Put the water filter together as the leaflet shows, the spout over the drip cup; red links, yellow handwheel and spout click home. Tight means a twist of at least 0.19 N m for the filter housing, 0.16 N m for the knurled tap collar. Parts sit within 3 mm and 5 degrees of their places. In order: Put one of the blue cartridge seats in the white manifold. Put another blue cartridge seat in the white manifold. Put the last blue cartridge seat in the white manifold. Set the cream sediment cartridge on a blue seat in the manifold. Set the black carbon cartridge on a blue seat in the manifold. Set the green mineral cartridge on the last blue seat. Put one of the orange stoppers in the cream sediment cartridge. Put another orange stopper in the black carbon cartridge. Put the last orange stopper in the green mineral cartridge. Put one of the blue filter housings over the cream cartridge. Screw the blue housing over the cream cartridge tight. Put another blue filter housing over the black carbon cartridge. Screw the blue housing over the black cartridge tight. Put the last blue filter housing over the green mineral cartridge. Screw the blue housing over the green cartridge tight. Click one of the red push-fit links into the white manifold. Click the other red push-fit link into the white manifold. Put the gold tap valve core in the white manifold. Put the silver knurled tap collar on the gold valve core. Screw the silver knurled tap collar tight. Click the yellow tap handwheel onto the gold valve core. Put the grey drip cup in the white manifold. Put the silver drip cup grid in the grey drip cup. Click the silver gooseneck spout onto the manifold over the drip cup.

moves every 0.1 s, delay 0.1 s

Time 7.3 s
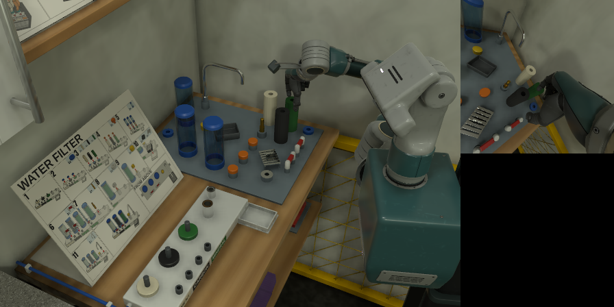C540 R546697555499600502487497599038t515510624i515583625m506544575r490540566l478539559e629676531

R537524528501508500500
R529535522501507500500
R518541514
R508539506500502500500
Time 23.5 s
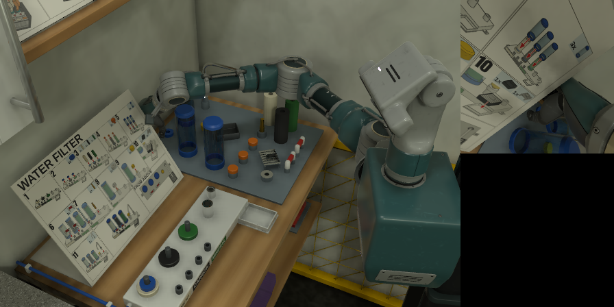C540 R439716537507598520411497545031t515515624i515578625m507543574r490540566l479540559e540669535

R502525498500500500500
R502515498
R501506499
hold
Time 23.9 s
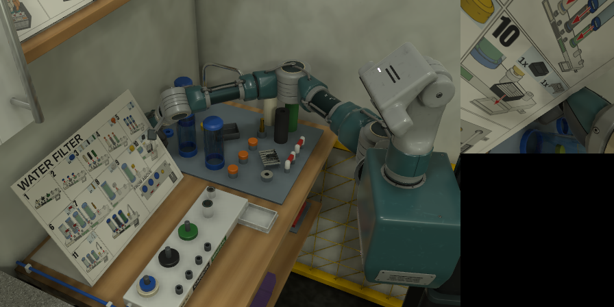C540 R439726536507598520411497545031t515515624i515578625m507543574r490540566l479540559e540673535

hold
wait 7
R501490499500499500500
R501481500498497501500
R501481501495493502500
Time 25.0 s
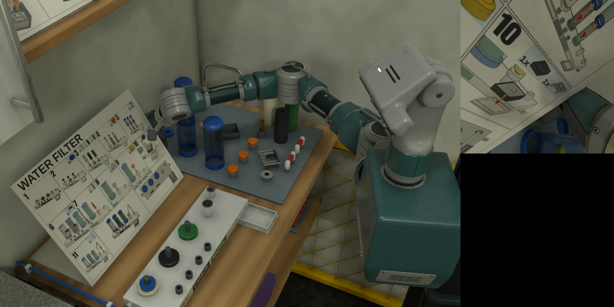C540 R439724537506598520410497544031t515515624i515578625m507543574r490540566l479540559e540672535

R502488502492488503500
R502493503491486503500
R502496503490485503500
R501497503490485503500
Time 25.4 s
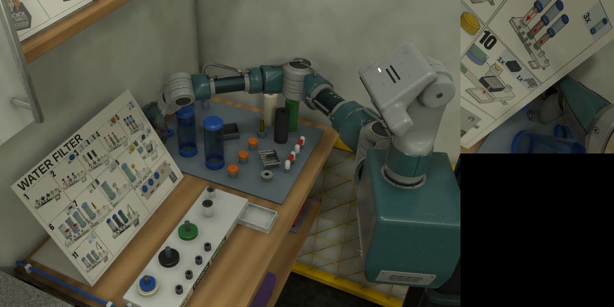C540 R439720537501599511405498531031t515515624i515578625m507543574r490540566l479540559e545672537

R501497504490485503500
R501497504490485502500
R501498503489485501500
R500498503489485500500
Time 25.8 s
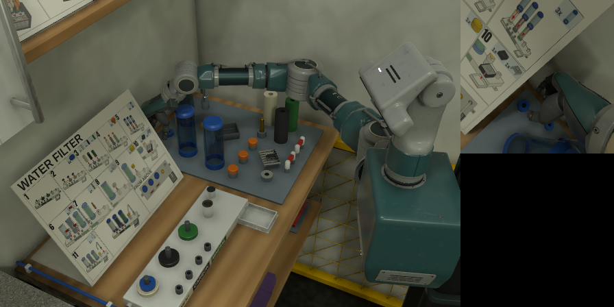C540 R439719539498600494400498507031t515515624i515578625m507543574r490540566l479540559e547674538

R500498503490485500500
R500498503490485499500
R500498503491485499500
R500502501493489499500
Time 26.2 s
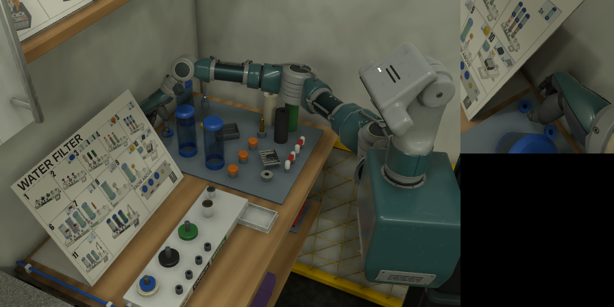C540 R439718540502598478401499486031t515515624i515578625m507543574r490540566l479540559e540676535

R501505500496493500500
R502504499498497500500
hold
hold
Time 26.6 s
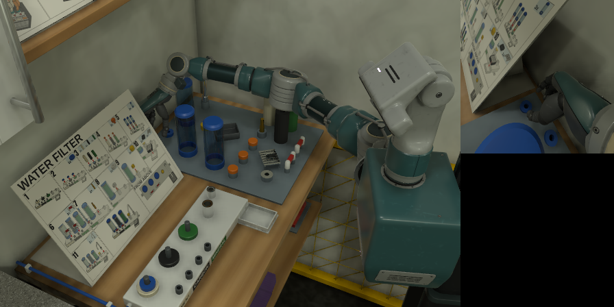C540 R439720540504596473403498477031t515515624i515578625m507543574r490540566l479540559e537678533

hold
hold
R502508500499501498500t501503500i501497500
R503516501497501497500t501508499i501492499m500500498r500500498l500500499
R503522499t500501500i500499500m500501500r499500500l500499500e493506495
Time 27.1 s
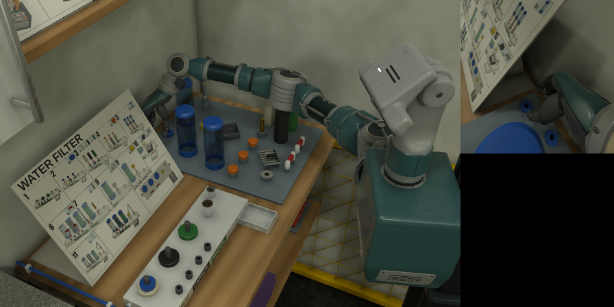C540 R439722541506596471402500478029t515516624i515577625m507543574r490540566l479540559e535679532

R502522496m500500501r500500501
R503520495r500500501
R503517494i500502500
R502512495i500501500
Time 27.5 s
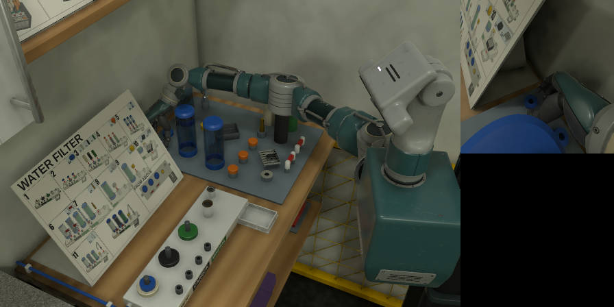C540 R440732540507595470402500478028t515517625i515577625m507543574r490540566l478539559e536682532

R501507496
R501503497
hold
R502501498
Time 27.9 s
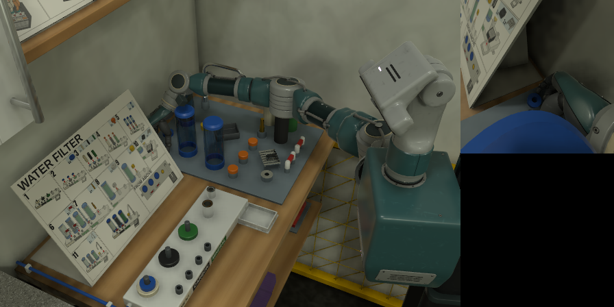C540 R440734539507595470402500478029t515516624i515577625m507543574r490540566l478539559e536683532

hold
Rt501503500i500497500
R502500498t501505500i500495500
R502499498i500495500
R501499498t500505500i500495500
Rt500504500i500495500
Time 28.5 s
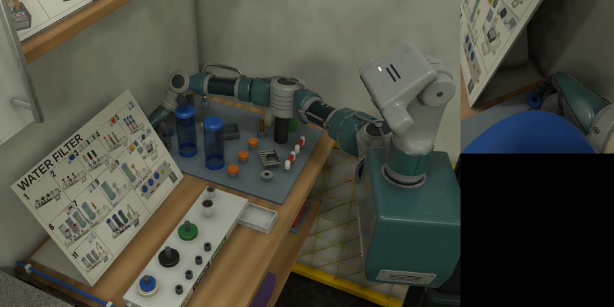C540 R440734539507595470402500478022t515520625i515572625m507543574r490540566l478539559e536683532

Rt500504500i500495500
Rt500505500i500495500
Rt500501500i500499500
Rt500506499i501495499m500500499r500500499
Rt500511497i501489497m500500497r500500497l501501498
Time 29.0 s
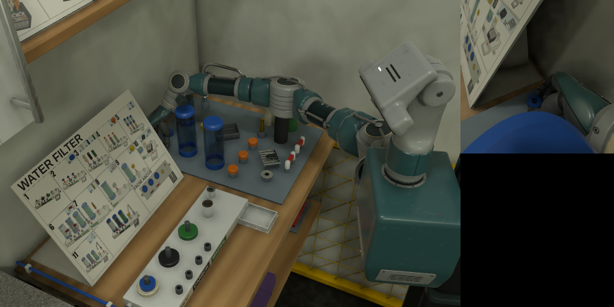C540 R440734539507595470402500478018t515523625i515568626m507543574r490540566l478539559e536683532

Rt501515496i502486496l501501497
Rm500500497r500500497
Rt500510498i501490498m500500497r500500497l501500498
Rt500506499i500493499m500500497r500500497l500500498
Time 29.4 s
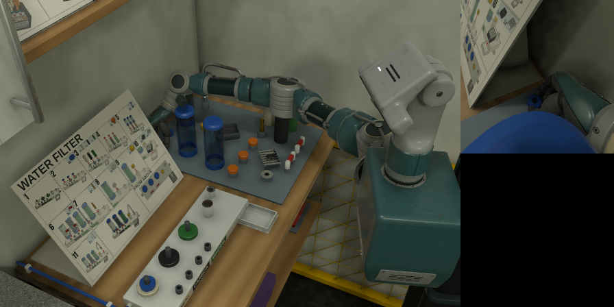C540 R440734539507595470402500478016t515524624i516567625m507543571r490540562l479540556e536683532

Rm500500497r500500497l500500498
Rt501506499m500500497r500501498l500501498
R502499499m500500497
hold
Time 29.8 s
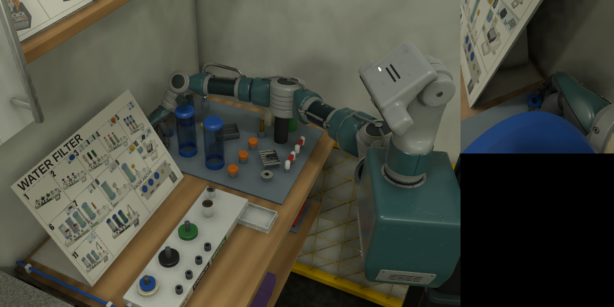C540 R440734539507595470402500478017t515524624i515568626m507543566r490541559l479540554e536683532

R502499498m500501499r499501499l500501499
hold
hold
R501498498
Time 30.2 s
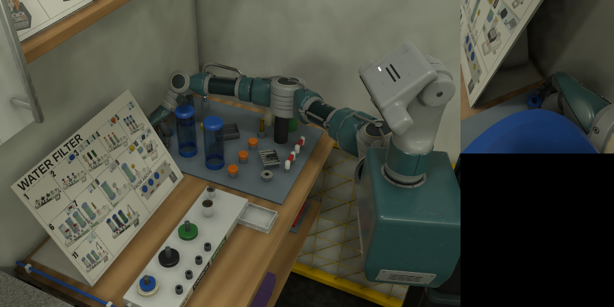C540 R440734539507595470402500478017t515524624i515568626m507544565r490541558l478541553e537683532

R501494498e497495498
R501489498e497490498
R502483499e497485498
R502479499e497481498
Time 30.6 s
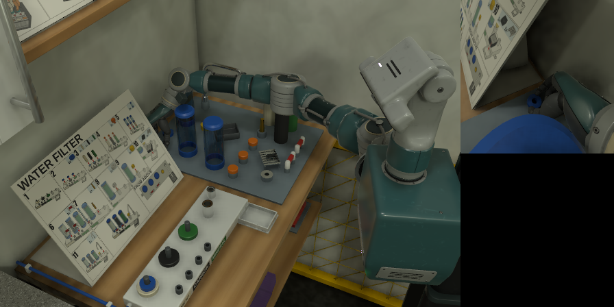C540 R440730539507595470402500478017t515524624i515568626m507544565r490541558l478541553e537679532

R501475499e497478498
R501473498e497479499
R501476498e497481498
R502477498e497480498
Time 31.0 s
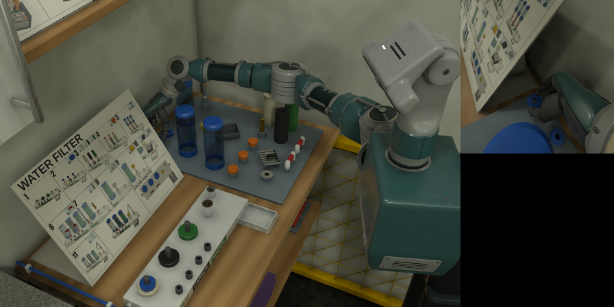C540 R440720539507595470402500478017t515524624i515568626m507544565r490541558l478541553e537669532

R502478498e497479498
R501475498e497478498
R501477499e497480497
R501477499e496479498
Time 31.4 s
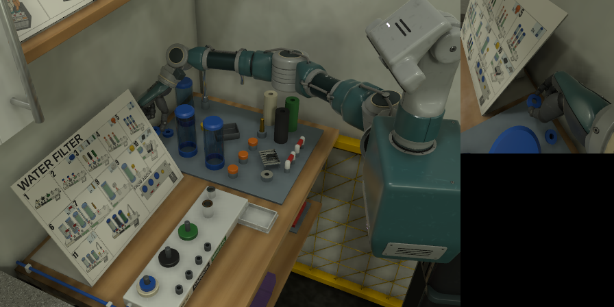C540 R440710539507595470402500478017t515524624i515568626m507544565r490541558l478541553e537660532

R502481498e497482498
R502479498e497481498
R502478498e496479497
R501476499e496478497
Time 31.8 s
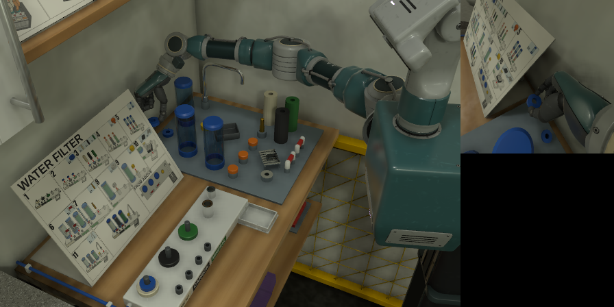C540 R440703539507595470402500478017t515524624i515568626m507544565r490541558l478541553e537654532

R501475498t499506499r500501500e496478498
R501479498e497480498
R502482499e497483498
R502482499e497484497
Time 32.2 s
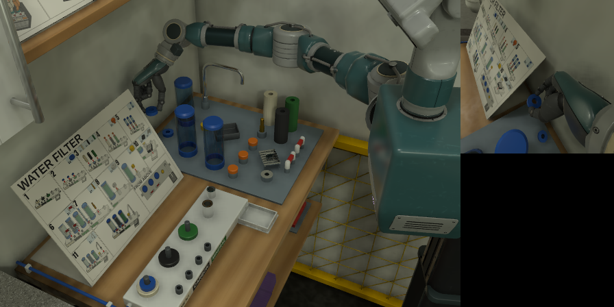C540 R440693539507595470402500478018t514523624i515568626m507544565r490542558l478541553e537643532

R502478498e497480497
R501475498e497478497
R501477498e496478498
R501481498e497482497
